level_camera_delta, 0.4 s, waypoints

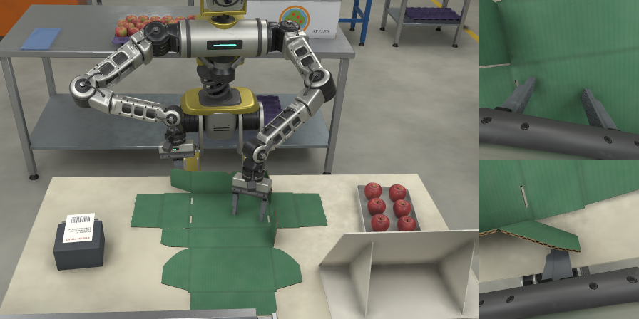R -166 1036 1390, 10 96 -26, -100 9 -4, 0. L 58 1046 1223, -7 98 -21, -95 0 31, 75. Base. Camera 1062, 2 57 82, 100 -3 0

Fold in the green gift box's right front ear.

R494507425503499500500 L503518503502500500501 B499500500
